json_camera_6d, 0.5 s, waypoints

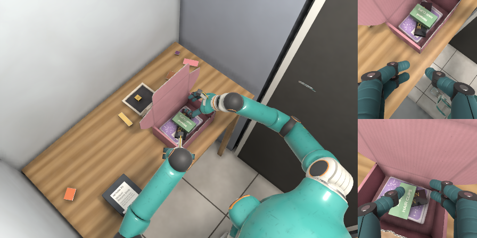R 48 -62 1233, -63 0 77, 40 -86 33, 43, tips 0 -31 146, 12 29 147, -12 31 147. L -3 132 1090, -3 5 100, 99 12 3, 26, tips 0 22 145, 12 -21 146, -12 -21 146. Base. Camera 2023, 3 -47 -88
{"right": {"position": [0.048, -0.062, 1.233], "rotation": [-0.661, -0.517, -0.544, 0.400, -0.856, 0.327], "gripper": 0.043, "thumb": [0.000, -0.031, 0.146], "index": [0.012, 0.029, 0.147], "middle": [-0.012, 0.031, 0.147]}, "left": {"position": [-0.003, 0.132, 1.090], "rotation": [0.120, -0.991, 0.054, 0.992, 0.122, 0.026], "gripper": 0.026, "thumb": [0.000, 0.022, 0.145], "index": [0.012, -0.021, 0.146], "middle": [-0.012, -0.021, 0.146]}, "base": [0.000, 0.000, 0.000]}

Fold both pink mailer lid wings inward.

{"right": {"position": [0.086, -0.151, 1.200], "rotation": [-0.673, -0.251, -0.695, 0.046, -0.953, 0.299], "gripper": 0.022, "thumb": [0.000, -0.018, 0.144], "index": [0.012, 0.018, 0.146], "middle": [-0.012, 0.018, 0.146]}, "left": {"position": [-0.074, 0.033, 1.079], "rotation": [0.338, -0.919, -0.201, 0.939, 0.343, 0.007], "gripper": 0.027, "thumb": [0.000, 0.023, 0.145], "index": [0.012, -0.021, 0.146], "middle": [-0.012, -0.021, 0.146]}, "base": [0.000, 0.000, 0.000]}
